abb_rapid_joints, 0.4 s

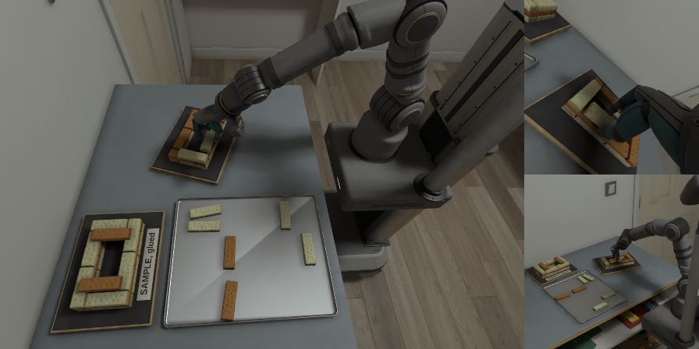R joints -20 15 -13 107 -28 26 47, 545 37 63, 2 0 -100, 96 -29 2, 11, tips 11 22 104, 13 55 105, 6 37 53. Torso joints 469. Base. Camera 472 525 631, -9 -54 -83, -100 7 6
MoveAbsJ [-20.1,15.1,-13.1,107.2,-28.2,25.8,47.4], vmax, fine, tool0;
g_MoveTo 10.9;
Set_thumb [11.3,22.5,104.0];
Set_index [12.6,54.6,105.0];
Set_middle [5.5,37.3,52.7];
Set_torso [469.2];
Set_base [0.0,0.0,0.0];

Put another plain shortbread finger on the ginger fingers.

MoveAbsJ [-21.1,16.2,-13.8,107.5,-29.5,24.7,49.6], vmax, fine, tool0;
g_MoveTo 10.4;
Set_thumb [11.8,21.9,104.0];
Set_middle [5.5,37.4,52.6];
